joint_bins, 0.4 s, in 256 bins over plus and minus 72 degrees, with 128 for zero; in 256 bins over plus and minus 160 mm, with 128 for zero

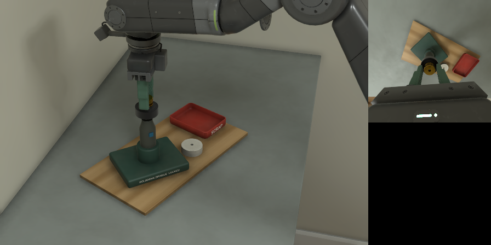R joints 12 51 48 0 81 163, 683 -196 188, 0 0 -100, 9 -100 0, 35. Torso joints 479. Camera 356 798 828, 20 -81 -56, -97 -24 0

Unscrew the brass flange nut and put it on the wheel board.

128 128 128 128 128 132 0 128
